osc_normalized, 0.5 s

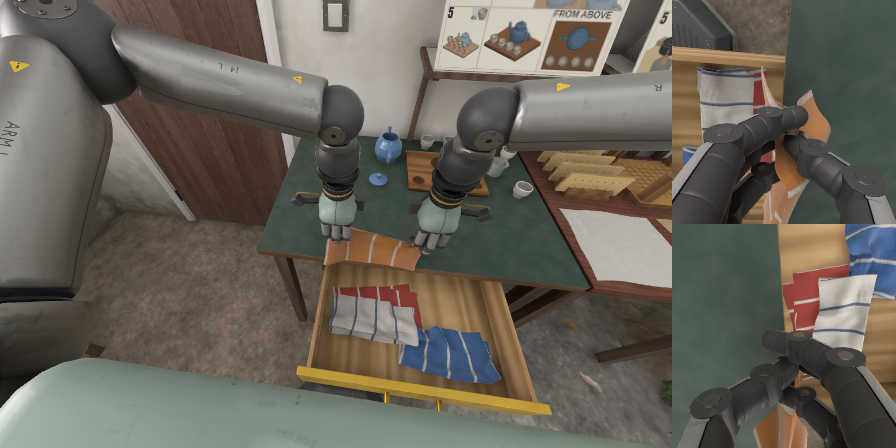R 476 -150 916, 3 -1 -100, -100 -1 -3, 0, tips 0 2 141, 23 -7 143, 0 18 148, -23 -4 143. L 479 50 907, 3 0 -100, 100 0 3, 0, tips 0 9 145, 23 7 143, 0 -9 149, -23 3 144. Base. Camera 130 9 1383, 62 8 -78, 13 -99 0

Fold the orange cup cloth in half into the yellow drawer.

[-0.236, -0.145, -0.175, 0.014, -0.068, 0.000, 1.00, 0.000, 0.000, 0.000, 0.000, 0.000, 0.000, 0.000, 0.000, 0.000, 0.000, 0.000, 0.000, -0.226, -0.144, -0.198, -0.007, -0.078, 0.000, 1.00, 0.000, 0.000, 0.000, 0.000, 0.000, 0.000, 0.000, 0.000, 0.000, 0.000, 0.000, 0.000, 0.000, 0.000, 0.000]
